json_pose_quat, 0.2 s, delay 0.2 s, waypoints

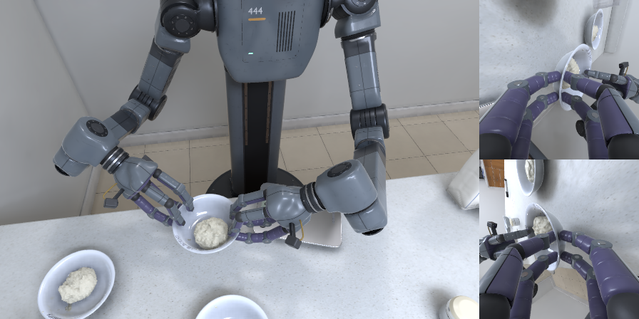R 506 -281 87, 40 65 -64, -33 -55 -77, 1, tips 22 -10 175, 22 10 175, -22 11 175, -22 -8 175. L 557 -151 87, -14 -78 -61, -12 -60 79, 0, tips 22 13 175, 22 -6 174, -22 -9 175, -22 11 176. Camera 928 -181 707, -68 7 -73, 13 99 -2
{"right": {"position": [0.506, -0.281, 0.087], "rotation": [0.407, -0.872, 0.244, -0.117], "gripper": 0.001, "thumb": [0.022, -0.010, 0.175], "index": [0.022, 0.010, 0.175], "middle": [-0.022, 0.011, 0.175], "ring": [-0.022, -0.008, 0.175]}, "left": {"position": [0.557, -0.151, 0.087], "rotation": [0.441, 0.892, -0.087, -0.038], "gripper": 0.000, "thumb": [0.022, 0.013, 0.175], "index": [0.022, -0.006, 0.174], "middle": [-0.022, -0.009, 0.175], "ring": [-0.022, 0.011, 0.176]}}

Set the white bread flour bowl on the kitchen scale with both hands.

{"right": {"position": [0.506, -0.201, 0.107], "rotation": [0.427, -0.893, 0.129, -0.061], "gripper": 0.000, "thumb": [0.022, 0.011, 0.164], "index": [0.022, -0.022, 0.157], "middle": [-0.022, -0.021, 0.158], "ring": [-0.022, 0.022, 0.158]}, "left": {"position": [0.529, -0.057, 0.107], "rotation": [0.451, 0.892, 0.029, 0.014], "thumb": [0.022, -0.007, 0.164], "index": [0.022, 0.021, 0.157], "middle": [-0.022, 0.022, 0.156], "ring": [-0.022, -0.022, 0.157]}}
